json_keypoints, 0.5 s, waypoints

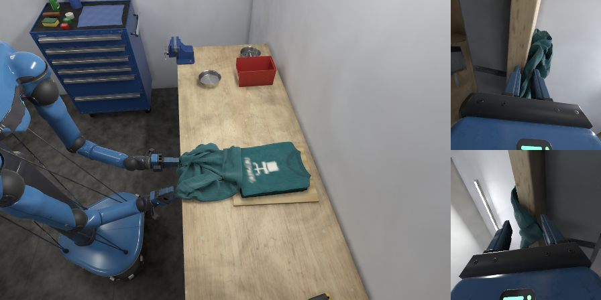R 543 -66 850, 87 -2 50, 50 -1 -87, 62. L 556 85 886, 99 -1 -10, 10 0 99, 25. Base. Camera 684 -647 1991, 10 58 -81, 99 -13 3
{"right": {"points": [439.3, -64.1, 790.4, 522.9, -65.7, 885.6, 563.6, -66.4, 815.0]}, "left": {"points": [436.7, 87.2, 898.8, 558.4, 85.5, 908.5, 553.7, 85.4, 864.1]}, "base": [0.0, 0.0, 0.000]}

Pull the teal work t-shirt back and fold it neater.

{"right": {"points": [439.8, -66.5, 790.6, 534.1, -67.7, 867.2, 553.4, -68.0, 833.8]}, "left": {"points": [439.0, 87.0, 902.4, 559.9, 85.3, 904.8, 556.9, 85.3, 875.6]}, "base": [0.1, 0.0, 0.000]}
